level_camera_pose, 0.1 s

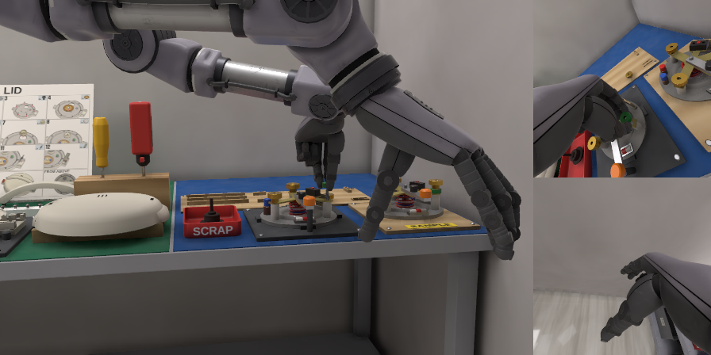R 151 140 492, 0 100 0, 95 0 -30, 96, tips 15 -12 123, 26 105 124, 5 106 125, -16 106 122, -40 102 103. L 108 178 986, 0 100 0, 16 0 -99, 14, tips 15 -32 124, 22 -63 125, 5 -59 125, -12 -42 56, -28 -40 51. Base. Camera 253, 0 17 99, 100 1 0
R538535373500600500595500470096t500500500i500500500m500500500r500500500l500500500 L527545497500600500516500401014t500500500i500500500m500500500r500500500l500500500 B500500500

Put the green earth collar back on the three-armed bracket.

L527545497500600500515500401000t500491498i500504499m500505498r500501500
